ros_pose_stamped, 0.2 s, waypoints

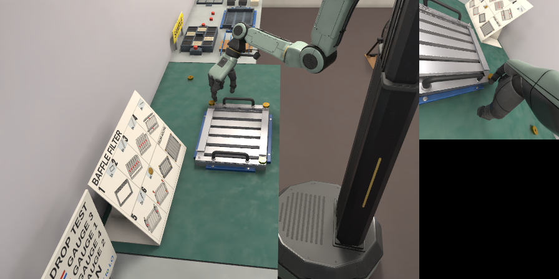R 496 -97 51, 0 -1 -100, 62 78 0, 47, tips 19 11 149, 21 101 150, 8 53 89, -13 49 80. Base. Camera 160 1151 976, 23 -70 -67, -96 -26 -6
pose: {position: {x: 0.4958, y: -0.0965, z: 0.0513}, orientation: {x: 0.330, y: 0.944, z: -0.004, w: 0.004}}
gripper: {position: 0.0474}
thumb: {thumb_x: 0.0194, thumb_y: 0.0105, thumb_z: 0.1487}
index: {index_x: 0.0210, index_y: 0.1013, index_z: 0.1496}
middle: {middle_x: 0.0082, middle_y: 0.0527, middle_z: 0.0895}
ring: {ring_x: -0.0134, ring_y: 0.0487, ring_z: 0.0795}
base: {forward: 0.0000, left: 0.0000, turn_left: 0.000}

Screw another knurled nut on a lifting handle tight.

pose: {position: {x: 0.4974, y: -0.0956, z: 0.0576}, orientation: {x: 0.336, y: 0.942, z: -0.003, w: 0.002}}
gripper: {position: 0.0493}
thumb: {thumb_x: 0.0194, thumb_y: 0.0104, thumb_z: 0.1487}
index: {index_x: 0.0197, index_y: 0.1051, index_z: 0.1495}
middle: {middle_x: 0.0082, middle_y: 0.0528, middle_z: 0.0890}
ring: {ring_x: -0.0134, ring_y: 0.0492, ring_z: 0.0782}
base: {forward: 0.0006, left: 0.0000, turn_left: 0.001}
